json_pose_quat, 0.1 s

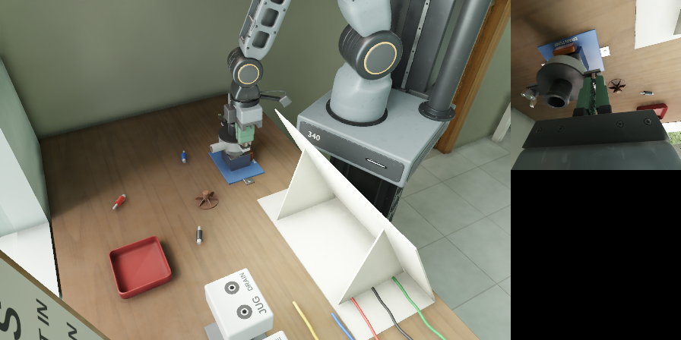R 293 -184 139, 1 -1 -100, 48 87 -1, 6. Base. Camera 904 331 722, -59 -47 -66, -62 78 1
{"arm": {"position": [0.293, -0.184, 0.139], "rotation": [0.004, 0.250, 0.968, -0.004], "gripper": 0.006}, "base": [0.000, 0.000, 0.000]}

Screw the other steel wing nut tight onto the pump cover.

{"arm": {"rotation": [0.004, 0.254, 0.967, -0.004], "gripper": 0.021}}
